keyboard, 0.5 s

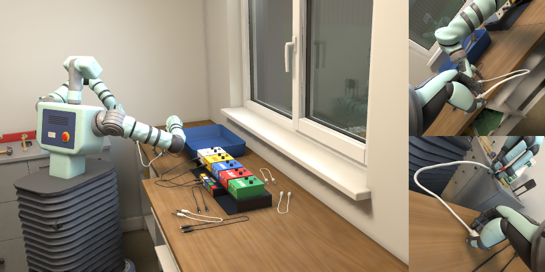R -291 791 2339, 0 100 0, -94 0 34, 20, tips 13 23 105, 20 56 106, 5 56 105. L -401 704 2308, -1 100 -1, -98 -1 -20, 7, tips 13 -28 104, 21 -45 105, 6 -49 105. Base. Camera 804, -2 29 96, 100 5 0

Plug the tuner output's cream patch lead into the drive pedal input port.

R> f1 x11 thumb 0 6 0 index 0 -6 0 middle 0 -5 0 L> x7
